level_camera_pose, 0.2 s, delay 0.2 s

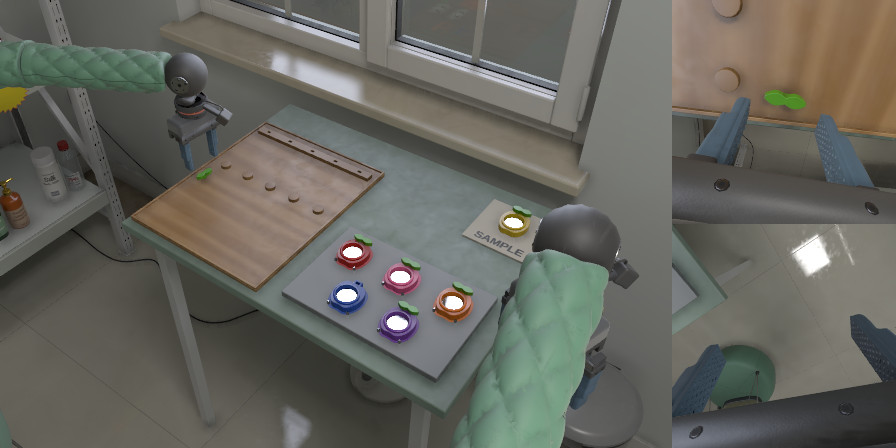R 240 725 529, 0 100 0, 57 0 -82, 110. L -323 930 1252, 0 100 0, -67 0 -74, 58. Camera 995, -2 67 74, 100 2 0
R560681382500600500557500418110 L419732563500600500433500426058

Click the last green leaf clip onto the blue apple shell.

L419737563
